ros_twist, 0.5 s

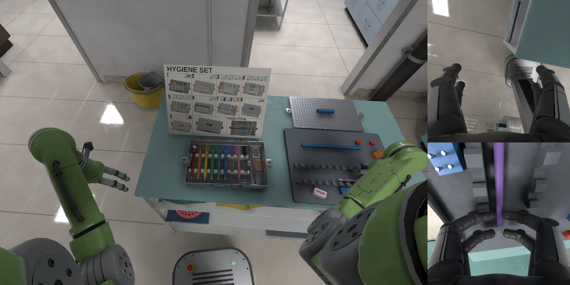R 339 -636 884, 7 -26 -96, 98 -17 11, 12, tips 18 -14 131, 18 14 130, -18 15 131, -18 -14 131. L 381 334 988, 0 0 -100, 0 -100 0, 126, tips 18 74 147, 18 -74 147, -18 -74 147, -18 74 147. Base. Head -6 57. Camera 101 -8 1635, 54 -5 -84, -10 -100 0

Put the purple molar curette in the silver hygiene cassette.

right_twist: {linear: {x: 0.000, y: 0.000, z: 0.000}, angular: {x: 0.00, y: 0.00, z: 0.00}}
right_gripper: {position: 0.005}
right_thumb: {thumb_x: 0.000, thumb_y: 0.001, thumb_z: 0.000}
right_index: {index_x: 0.000, index_y: -0.002, index_z: -0.001}
right_middle: {middle_x: 0.000, middle_y: -0.014, middle_z: -0.001}
right_ring: {ring_x: 0.000, ring_y: 0.013, ring_z: 0.000}
left_twist: {linear: {x: 0.000, y: 0.001, z: 0.000}, angular: {x: 0.00, y: 0.00, z: 0.00}}
left_gripper: {position: 0.126}
left_thumb: {thumb_x: 0.000, thumb_y: 0.000, thumb_z: 0.000}
left_index: {index_x: 0.000, index_y: 0.000, index_z: 0.000}
left_middle: {middle_x: 0.000, middle_y: 0.000, middle_z: 0.000}
left_ring: {ring_x: 0.000, ring_y: 0.000, ring_z: 0.000}
cmd_vel: {linear: {x: 0.000, y: 0.000}, angular: {z: 0.000}}
head: {pan: 0.00, tilt: 0.00}
